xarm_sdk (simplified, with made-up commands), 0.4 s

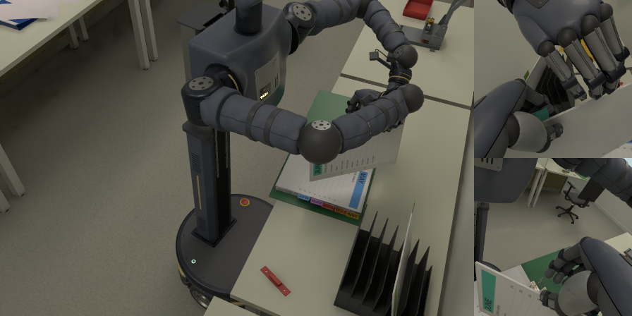R 357 100 1097, -26 -7 -96, -75 65 15, 17, tips 15 31 125, 21 63 125, 4 63 125, -12 63 122, -28 65 109. L 414 164 1050, -19 -40 -90, -60 77 -22, 0, tips 16 -44 123, 21 -57 126, 4 -55 125, -12 -52 121, -27 -52 109. Base. Camera 650 -904 1990, -39 56 -73, 82 58 0
right.set_servo_cartesian([356.7, 99.9, 1096.5, 171.2, -12.7, -129.1])
right.set_gripper_position(147)
right.move_thumb(14.7, 31.0, 124.7)
right.move_index(20.9, 62.7, 125.3)
right.move_middle(3.9, 62.7, 125.4)
right.move_ring(-12.1, 63.4, 121.8)
right.move_little(-27.8, 65.0, 108.9)
left.set_servo_cartesian([413.9, 163.8, 1050.0, -166.4, -22.5, -147.6])
left.set_gripper_position(0)
left.move_thumb(16.0, -43.6, 122.9)
left.move_index(21.1, -57.1, 126.2)
left.move_middle(3.9, -55.1, 124.7)
left.move_ring(-11.6, -52.2, 120.6)
left.move_little(-26.9, -51.5, 108.7)
base.move(0.0, 0.0, 0.0)

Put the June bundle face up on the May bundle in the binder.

right.set_servo_cartesian([358.5, 98.5, 1055.8, 170.7, -9.7, -129.5])
right.set_gripper_position(135)
right.move_thumb(14.8, 33.4, 124.7)
right.move_index(20.9, 60.7, 125.3)
right.move_middle(3.9, 60.7, 125.3)
right.move_ring(-12.1, 60.9, 121.8)
right.move_little(-27.8, 63.0, 108.9)
left.set_servo_cartesian([413.9, 163.4, 1050.6, -166.3, -22.6, -147.6])
left.move_thumb(14.0, -69.6, 108.9)
left.move_index(19.2, -32.2, 113.7)
left.move_middle(4.1, -50.6, 122.5)
left.move_ring(-11.6, -47.2, 117.6)
left.move_little(-26.8, -51.3, 108.6)
